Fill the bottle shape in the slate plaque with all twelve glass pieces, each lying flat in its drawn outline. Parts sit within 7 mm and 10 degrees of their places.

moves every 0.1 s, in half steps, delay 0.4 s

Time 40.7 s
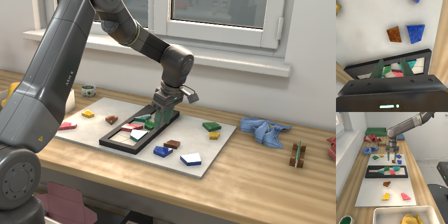C524 R500630526483598511445500417045e458518464

R602504512489464449500
R586510511493468456500
R568516506498474463500
R544522505500482475500
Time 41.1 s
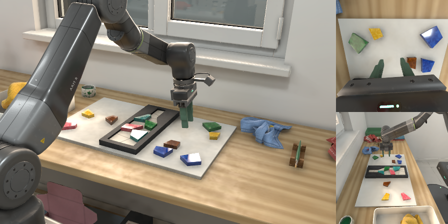C524 R523630528517598495469500405045e460525472

R525522503500488486500
R510514502500494492500
hold
R499500499
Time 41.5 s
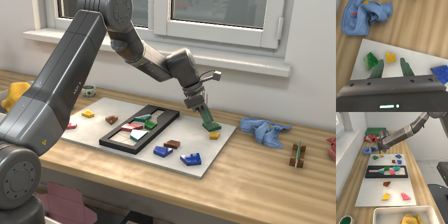C524 R541632531548588495491500400045e463530475

hold
hold
hold
R500508497
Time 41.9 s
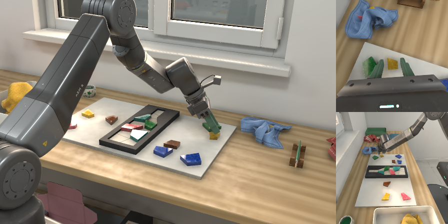C524 R545636531555584498496500400045e465532476

R500518497500502500500
R500520497
R500516500
R499510499
R499506499
hold
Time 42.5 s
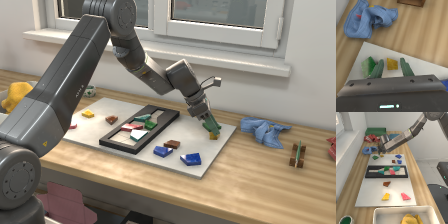C524 R545638531555584498496500400045e465534477

hold
R499498499500500500460
R499498499500500500460
R499498499500500500460
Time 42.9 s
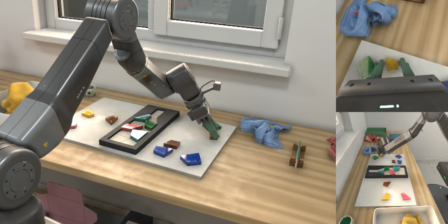C524 R545641531555584498496500400045e466535478

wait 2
R500498500500500500468
hold
R499498499
hold
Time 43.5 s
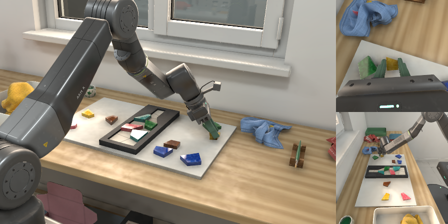C524 R545641531554584497496500400031e466535478

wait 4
R497480500500498500500
R496464501
R486456506500492500500
R474458514500486500500
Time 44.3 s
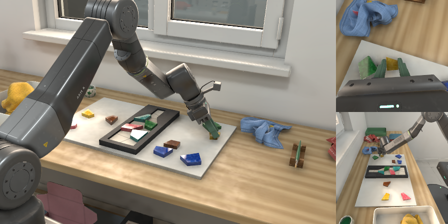C524 R545641531554584497496500400031e466535478

R459466524500476500500
R445474535500466500500
R429484545500456500500
R418492550500450500500
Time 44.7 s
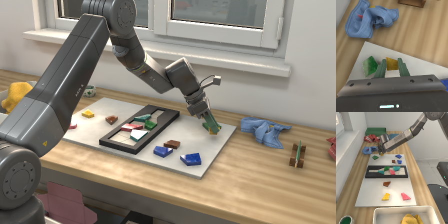C524 R544635532554584499498500400031e464532476

R413496554501446501500
R413498554501446501500
R415498553500446500500
R415500553500446500500
